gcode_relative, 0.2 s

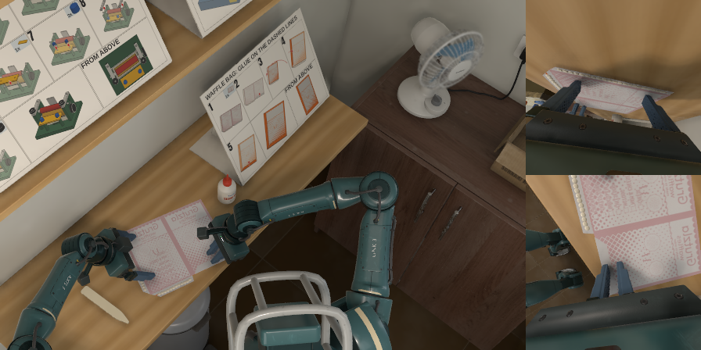R 422 -56 17, 14 33 -93, 99 0 15, 14. L 503 110 16, 0 -63 -78, 100 0 0, 109. Base. Camera -243 295 1551, 45 -32 -84, -48 -87 7

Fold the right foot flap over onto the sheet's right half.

T1 G91 G1 X-0.4 Y-14.0 Z-0.3 A-2.9 B-0.1 C-0.5 S14.0
T2 G91 G1 X0.0 Y0.0 Z0.0 A0.0 B0.0 C0.0 S109.5
